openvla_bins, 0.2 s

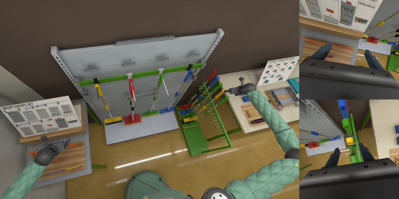R 685 -77 1288, -19 0 98, 97 -18 19, 60. L -593 284 984, -20 -10 97, 97 -18 18, 102. Base. Camera 1355, 9 -41 -91

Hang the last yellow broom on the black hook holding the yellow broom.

129 127 139 128 128 128 139 128 128 128 128 128 128 237 128 128 128
